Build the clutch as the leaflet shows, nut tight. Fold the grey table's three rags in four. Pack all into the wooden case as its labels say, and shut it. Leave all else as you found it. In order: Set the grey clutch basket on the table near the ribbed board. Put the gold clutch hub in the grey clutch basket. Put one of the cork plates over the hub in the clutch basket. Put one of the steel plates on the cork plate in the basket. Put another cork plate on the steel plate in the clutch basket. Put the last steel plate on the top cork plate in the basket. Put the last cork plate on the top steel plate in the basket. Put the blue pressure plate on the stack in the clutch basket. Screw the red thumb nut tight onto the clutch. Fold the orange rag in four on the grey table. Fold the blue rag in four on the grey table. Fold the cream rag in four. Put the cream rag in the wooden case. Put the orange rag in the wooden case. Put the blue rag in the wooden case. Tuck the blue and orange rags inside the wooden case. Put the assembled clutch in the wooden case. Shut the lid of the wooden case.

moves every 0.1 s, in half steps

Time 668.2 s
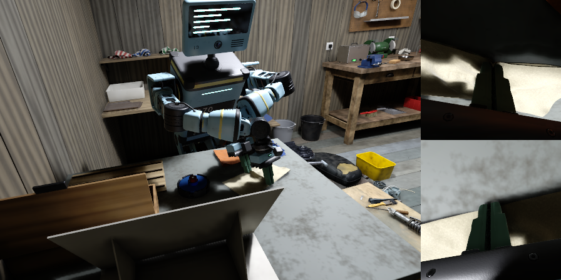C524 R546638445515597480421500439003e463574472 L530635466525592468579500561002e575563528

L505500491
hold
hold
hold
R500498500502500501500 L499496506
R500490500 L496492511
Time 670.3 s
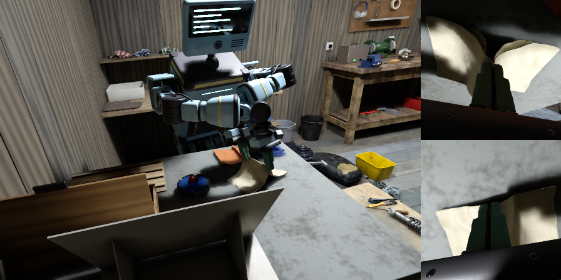C524 R546621445514597481420500440003e463566472 L529620469524591467580500560002e577555530

R501466503500502500500 L501468503
R501466503 L501468503
R501466503 L501468503500502500500
R501464503502502496500 L504466502501502498500
R505462503503504495500 L507462504503502495500
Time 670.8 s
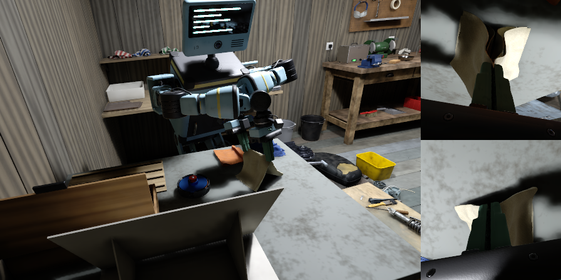C524 R546612446515597481419501441003e462561472 L530612470524591467581500559002e578550531

R505460503503504495500 L509460505506504494500
R505460503503502495500 L511460506505504496500
R505460503505502496500 L511460506503502495500
R507464504505502496500 L509462505503502495500
R505476503502502496500 L504476502502502496500
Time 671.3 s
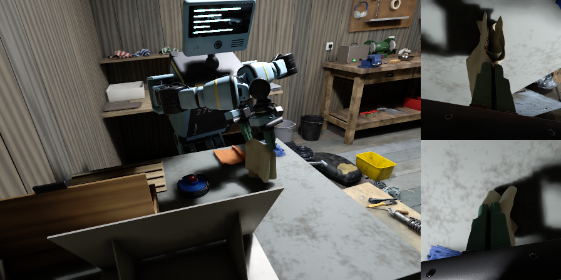C524 R547602447519597483418506443003e463557473 L532602471528591469582495557002e578544533

hold
L500500500
hold
hold
hold
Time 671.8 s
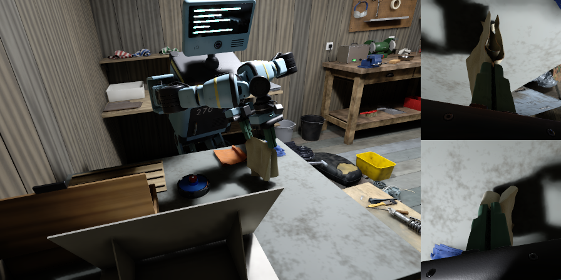C524 R548600447520597484417507444003e463557473 L532600471528591470582493557002e578544533

hold
hold
hold
hold
hold
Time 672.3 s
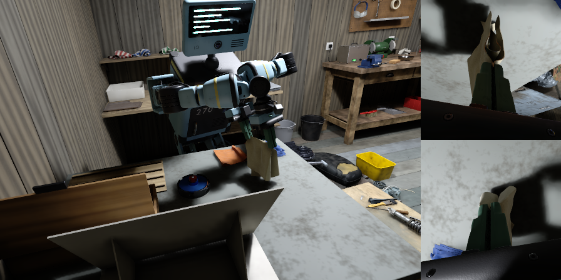C524 R548600447520597484417507444003e463557473 L532600471528591470582494557002e578544533

hold
hold
hold
hold
hold
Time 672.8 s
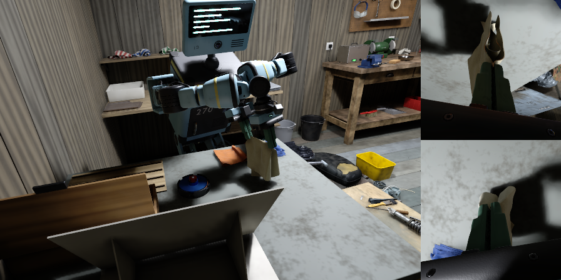C524 R548600447520597484417507444003e463557473 L532600471528591470582494557002e578544533

R512496507502502496500 L514496508502502496500
R526494512504504493500 L531492515506506494500
R533492515506506494500 L538492518507506492500
R531492515506506494500 L538492518507506492500
R531492515505506491500 L536492517505506491500
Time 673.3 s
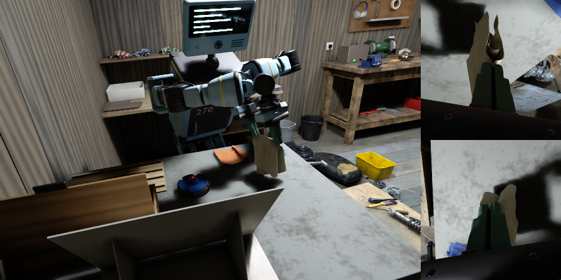C524 R554599450524596486416514448003e467557475 L540598475532591472584486552002e583542536

R529492514505506491500 L536492517505506491500
R530492516505504491500 L536492517506506489500
R533492515505504491500 L539492517508506490500e518484517
R534496514505504491500 L539496517507504492500
R535500515505504491500 L540500515505502491500
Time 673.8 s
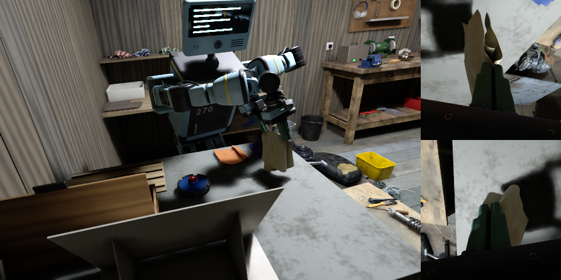C524 R563597454531594489415522452003e471557477 L550597480538589475585477547002e589539540

R536502513505504491500 L540502515505502491500
R538502514505502491500 L538502514505502491500
R538502514505502491500 L538502514505502491500
R537502516505502491500 L540502515505502491500
R536502513505502491500 L540502515504502493500
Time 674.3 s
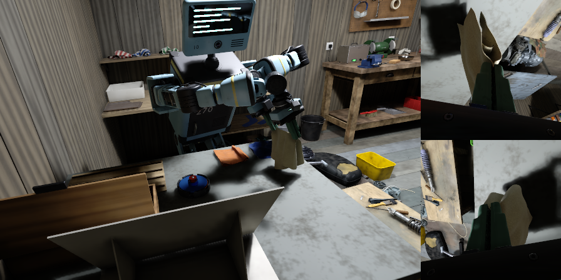C524 R573598458538592493416531455003e478559480 L561597484544587478584469545002e594538544

R534504512505502491500 L536504513504502493500
R521514507504502493500 L522514510504502493500
R504526502 L505526503503502495500
R484530491502500496500 L486530492502500496500
R472528485 L471528486
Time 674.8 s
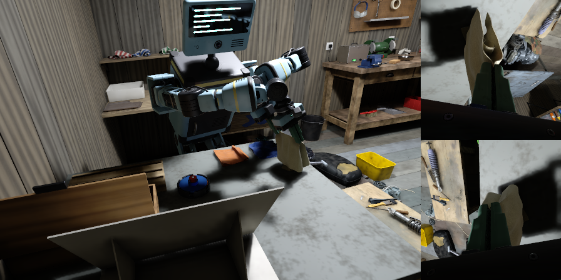C524 R575603458542591495417536457003e479563480 L563602484548585479583464543002e595540544

R466528484 L464526483
R465528485 L463528484
R466526484 L466526484
R466526484 L466526484
R464528483 L466528484
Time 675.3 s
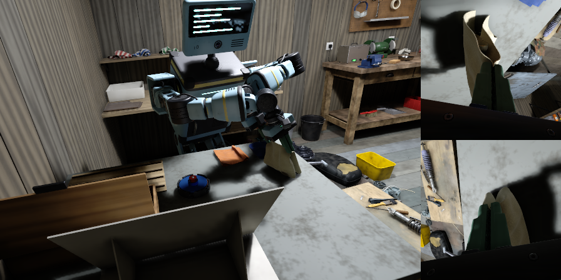C524 R565610454542591495417536457003e469568474 L553610480548585479583464543002e587545537

R466526484 L465528485
R466526484 L465528485
R466526484 L466526484
R467528485 L469528485
R471530486 L471528486
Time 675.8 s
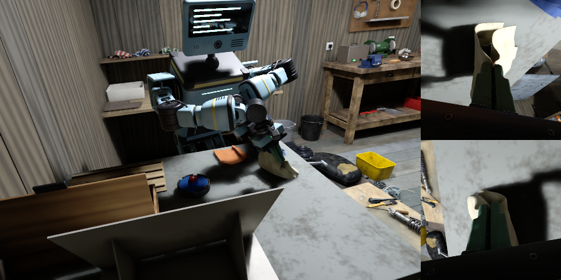C524 R557617450542590495417536457003e459572471 L545616476548585480583464543002e578550531

R473530487e477508492 L471528486
R473530487 L471530486
R472528485 L470530488
R471530486 L470530488
R471530486 L473528487
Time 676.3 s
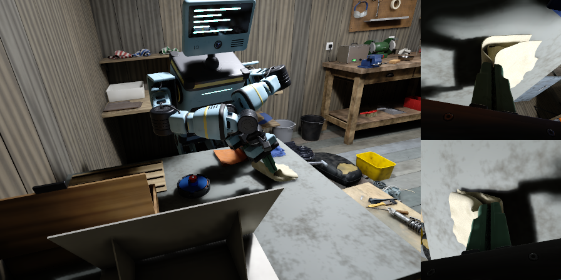C524 R549626446542591495417536457003e452575469 L537625472548585480583464543002e570556527

R473530487 L473528487
R473530487 L471530486
R473530487 L471530486
R472528485 L473530487
R475526487 L474526488e476534494
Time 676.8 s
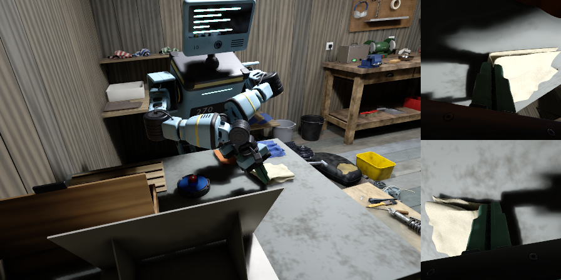C524 R541634442542591495417536457003e446579469 L529633468548585480583464543002e561562525

R483518493 L483516493e489532496
L494506499e498514499
Le502500501
hold
hold
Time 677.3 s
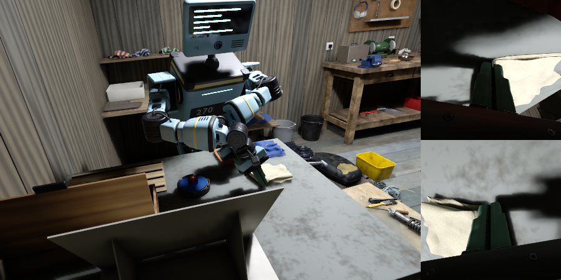C524 R540635442542591495417536457003e444581469 L528634468548585479583464543002e560566524

R508478502492502502500 L510490503494502503500
R517454507485504506500 L520478504485504506500
R521442511482506508500 L526472507483506507500
R520446513482506508500 L525474509483506507500
R519446511483506507500 L524474506483506507500
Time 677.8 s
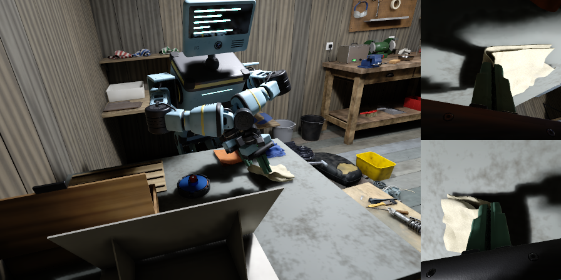C524 R544624444537591482414526456003e448573469 L532629469543584467586473543002e571561527

R520444509483506507500 L523474504483504507500
R513442505484506505500e522454505 L517468498484504505500
R506440501482506504500 L513464493482506504500
R503438499481506501500 L510460490481506501500
R502442501481506501500 L512464491483506502500
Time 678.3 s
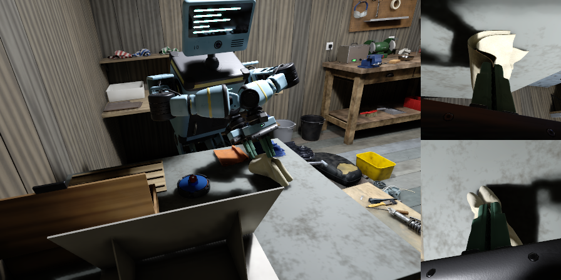C524 R547607445532588464411515458003e452562470 L537619468537578450589484543002e580555531

R503440499481506501500 L510462490483506502500
R504438497481506501500 L511460488481506501500
R504438500483506502500 L510460490481506501500
R503438499483506502500 L510460490481506501500
R496436495481504501500 L503456486481506501500
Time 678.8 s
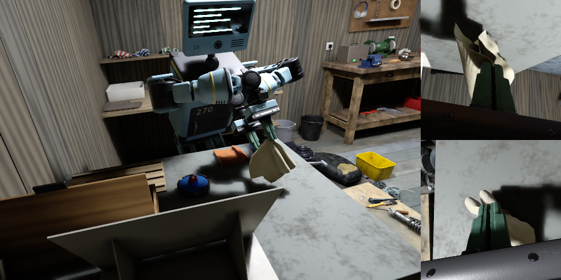C524 R547590445528581448408507461003e455553472 L540608465533569435592493540002e586550535

R486432492482504499500 L494448481482504499500
R481430489483504498500e486458508 L488444480485504499500
R479430489483504498500 L486446479485504499500
R480430491483504498500 L489444478483504498500
R481430492483506498500 L489446478483504498500
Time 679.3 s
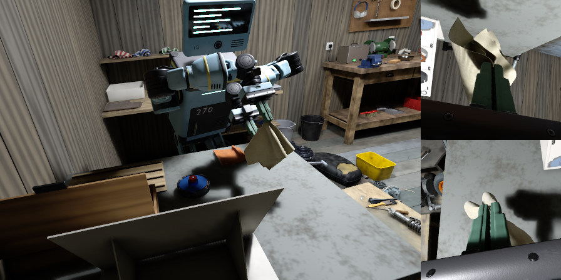C524 R542572442528571435407502463003e451543474 L537593460532557425593497537002e585544536

R482430490482506499500 L489444478482504499500
R482432490482504499500 L488446480484504500500
R481434492488504498500 L487448482488504498500
R482440495492504498500 L486450483490504497500
R481442494492502498500 L487452486492504498500
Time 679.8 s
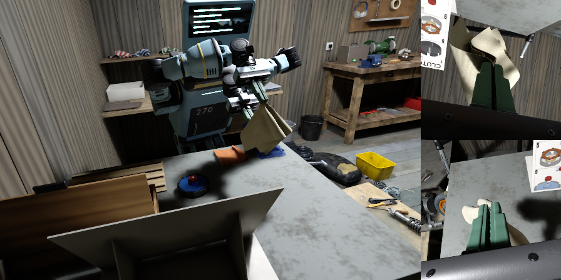C524 R538555440526562426406500466003e448535476 L534579455530547417594500534002e583539537

R483444493492502498500e484472512 L487452486494504499500
R483444493492504498500 L486452488495504497500
R482442495493504496500 L486452488495502497500
R482444495493502496500 L487454486494502499500
R482442495492502498500 L485454485494504499500
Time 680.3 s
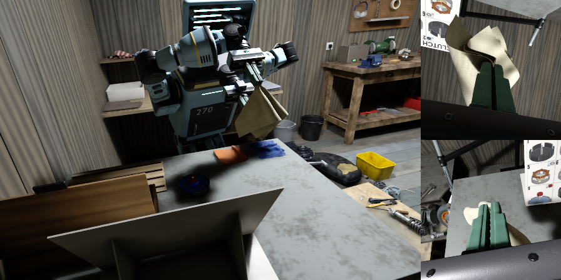C524 R533540439526556422405500468003e445529479 L530565451529541413595500532002e580534538

R482442495492504498500 L485452485494504499500
R482446495492504498500 L486456488495502497500
R489466496 L492474493496502498500
hold
L501504498
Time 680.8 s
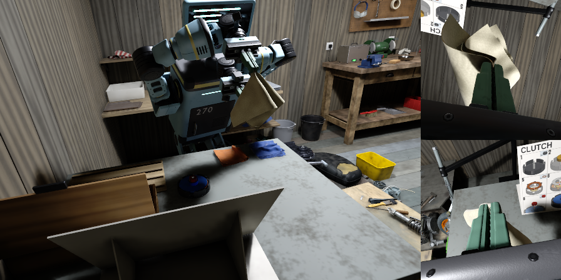C524 R530531438525553419405500470003e443526481 L528557449528537411595500530002e577531539

hold
hold
hold
hold
hold
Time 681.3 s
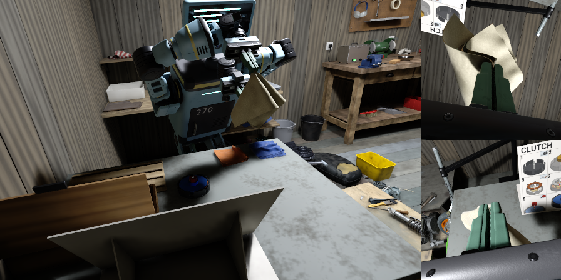C524 R530531438525553419405500470003e443526481 L528557449528537411595500530002e577531539

hold
hold
hold
hold
hold
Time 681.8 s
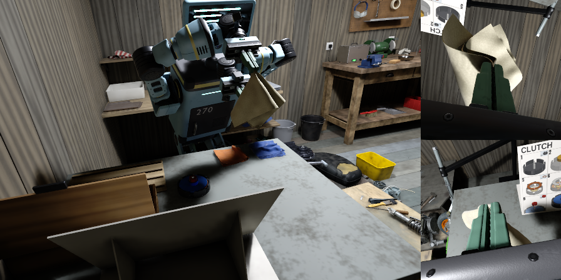C524 R530531438525553419405500470003e443526481 L528557449528537411595500530002e577531539

hold
hold
hold
hold
hold
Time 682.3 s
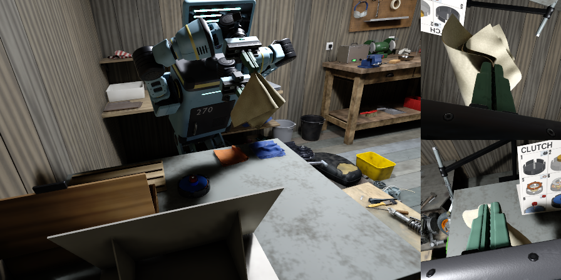C524 R530531438525553419405500470003e443526481 L528557449528537411595500530002e577531539

hold
L500506500502500501520
hold
hold
hold
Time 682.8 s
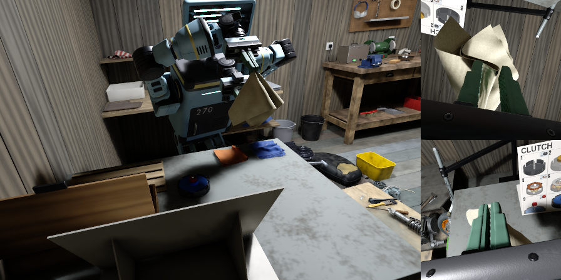C524 R530531438525553419405500470003e443526481 L528558449528537411595500530022e577531539

hold
hold
hold
L495490518
L490482535498500499500
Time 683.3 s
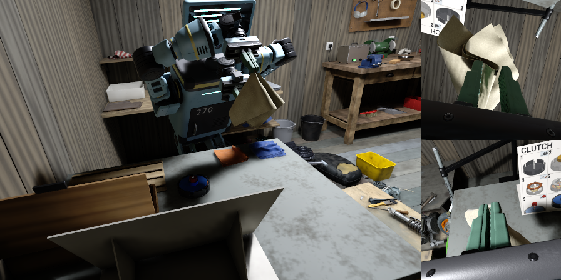C524 R530531438525553419405500470003e443526481 L527556451528537411595500530022e578530539

L488478543
L490482540499498502500
R500496500 L495488527495496513500
R499492502 L501498514492492527500
R498490504 L504502509491490534500
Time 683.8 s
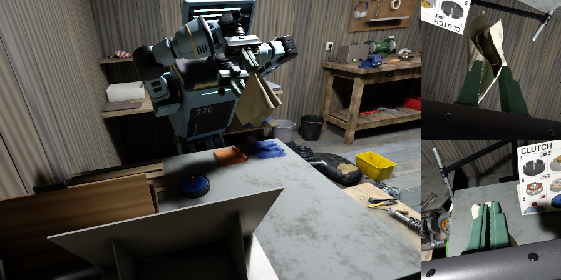C524 R530530438525553419405500470003e443525481 L526553459527536411594511532022e580528542

R498490504 L503502506490490535500
R499490502 L502502508488492534500
R501490503 L502504508488492534500
R501490503 L505502507490490535500
R498488504 L505502507490490535500
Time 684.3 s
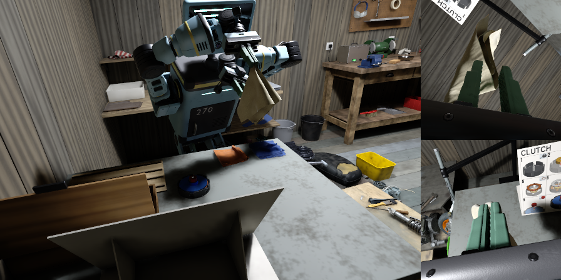C524 R530527439525553419405500470003e444524482 L527554461522535409580547538022e585534541

R498490504 L502502508489492533500
R498490504 L502502508489492533500
R501490503 L505502507491490534500
R501488503 L505500507490490535500
R498488504 L502502508488490534500e514520499
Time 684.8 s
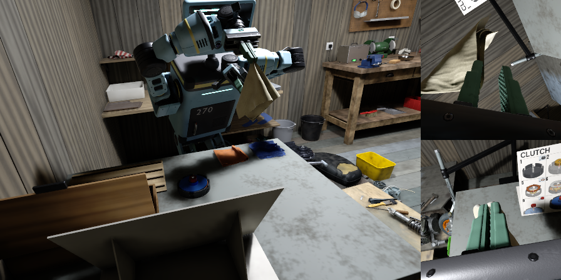C524 R529524440525553419405500470003e444523483 L528554463519532407558573537022e590540540

R498490504 L502500508488492534500
R498490504 L505502507491492534500
R501490503 L505502507491490534500
R501490503e506506497 L504500509488490534500
R499490502e507510495 L504500509488490534500
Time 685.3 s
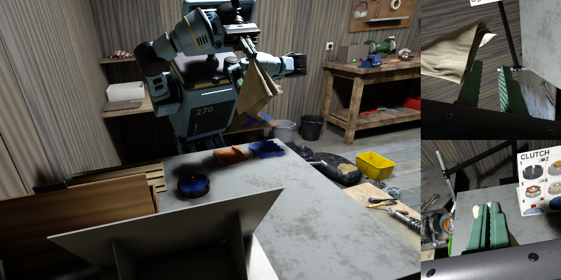C524 R529521441525553419405500470003e445522483 L529555466517528406528590532022e593546540

R497490501 L503502506491492534500
R498488504 L505502507491492534500
R498488504 L504500509488490534500
R498490504 L505500507488490534500
R499492502 L503500504492492536500
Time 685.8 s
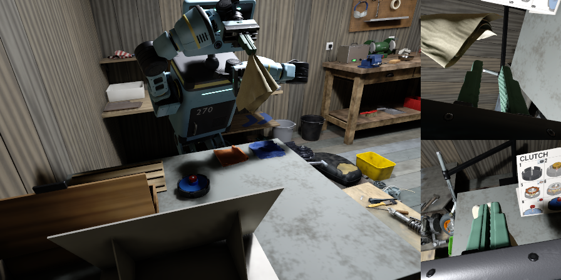C524 R529519441525553419405500470003e445522484 L530555468516524404495597524022e595554539

L504500502494494536500
R500496500 L502502501494496536500
R499496502 L502502501492496536500
R499494502 L502500501492496536500
L502500501493496537500
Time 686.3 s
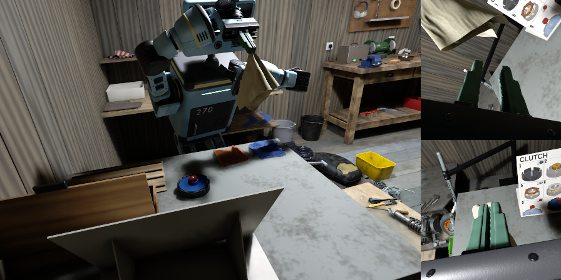C524 R529517442525553419405500470003e446522484 L531555468511523403462591517022e596563538

R502496501 L502500501493496537500
R501496503 L502500501493496537500
R499494502 L504500500494496536500
L502500501494496536500e504528502
R499496502 L502500501492496536500
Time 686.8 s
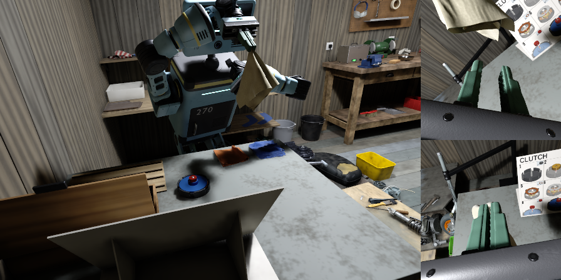C524 R529516442525553419405500470003e446521485 L532555468507520402432573510022e597572538

R499496502 L502498501492496536500
R502494501 L504500500493496537500
R500494500 L504498500493496537500
R499496502 L502500501494496536500e501520503
R499496502 L502500501494496536500e508498507
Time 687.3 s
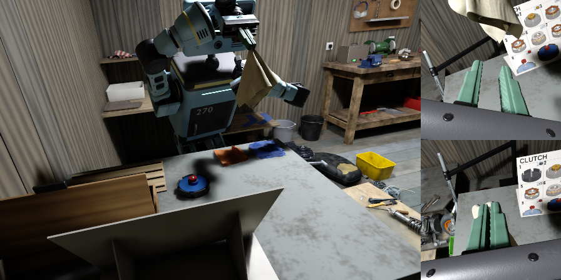C524 R529515442525553419405500470003e446521485 L533555468505516401411546503022e597581539

R499494502 L504500502493494537500e518482510
L504500500493494537500e519474511
R500496500 L504500500494496536500e517468511
R500494500 L504498500494496536500e520464513
R499496502 L504502502493496537500e522462514
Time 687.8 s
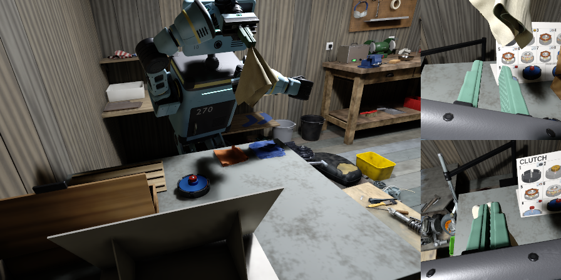C524 R529514443525553419405500470003e446520486 L534555469504511401401513497022e601574542

R499498502 L504502502494496536500e516456513
L502500501497498521500
hold
hold
R500498500
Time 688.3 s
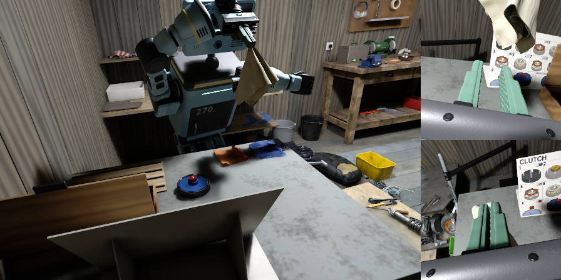C524 R528514443525553419405500470003e446520486 L534555469504509401400500496022e604569543

R500498500
hold
hold
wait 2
R468520501501498503500 L521506500504498502500e516496513
R436542500500494504500 L542512502506498501500
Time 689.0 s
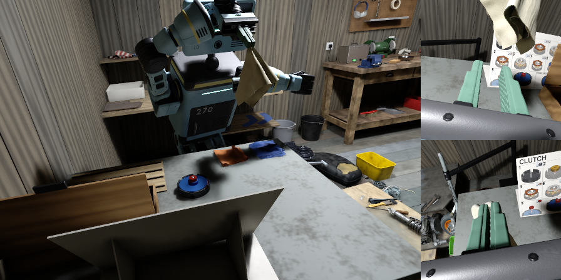C524 R526515443525553419405499470003e444520485 L536556469504510401400500495022e605568544

R420550497499492506500 L549514502509498500500
R419550499499494506500 L550516500509498500500
R423550499501494507500 L550516500509498500500
R425550500501494507500 L549516502509498500500
R423550499499494506500 L549516502509496500500
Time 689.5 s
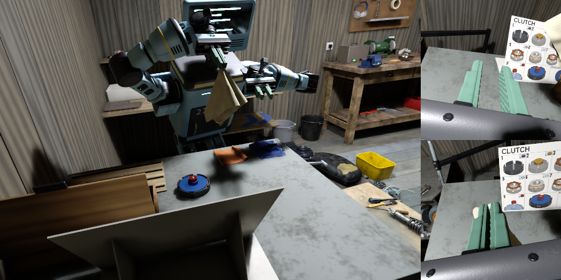C524 R505529443528553420407493463003e420530480 L549560469506518402400500494022e613570553

R423548499499494506500 L549516502509496500500e526500532
R423550499501494507500 L552516501511498501500e527496538
R425550500501494507500 L551514503511498501500e526496537
R423550499499494506500 L549514502509498500500e521502532
R421550498499492506500 L547516501509498500500e519502531
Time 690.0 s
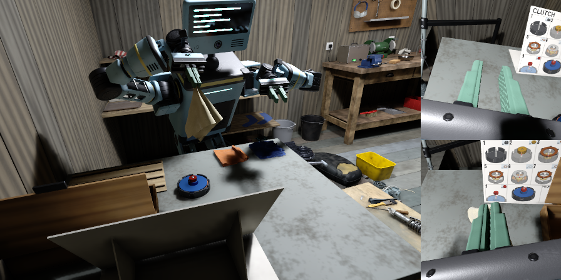C524 R484542443530554421410488458003e398543483 L563564470508527404400500491022e620570562

R425542496499492506500 L544514499508498502500e518500530
R425534491498494508500 L537510500506498501500
R427534488496496507500 L535512499507498499500
R427532488497496505500 L535510499509498500500
R425532487497494505500 L537510500508498502500
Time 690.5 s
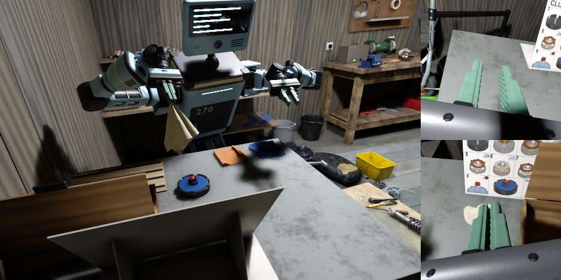C524 R466551441531554422413482454003e378555493 L572567469510533406401500490022e624570569

R424532488496494507500 L535508499506498501500
R426534489498494508500 L535510499506498501500
R427532488499494506500 L535510499506500501500
R425532487497494505500 L535510499507500499500
R424532488496494507500 L535510499509498500500
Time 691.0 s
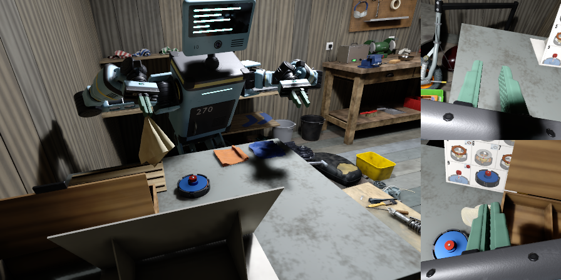C524 R444561437533554422418476449003e364566509 L583570469510540409401500489022e626571574

R424534488496494507500e465536560 L535510499508498502500
R427532488497496505500e473538558 L535510499506498501500e507490517
R427532488497496505500 L535510499507498499500e506490515
R431530489497494505500 L532506499506498501500
R455522494 L521510500504500500500
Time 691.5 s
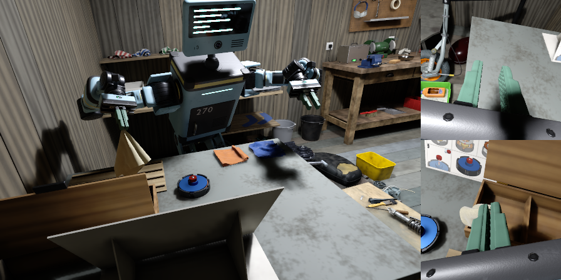C524 R424570435534554423422470445003e357575525 L592572469512546412401500487022e628569577

R483506498499500502500
hold
hold
hold
hold
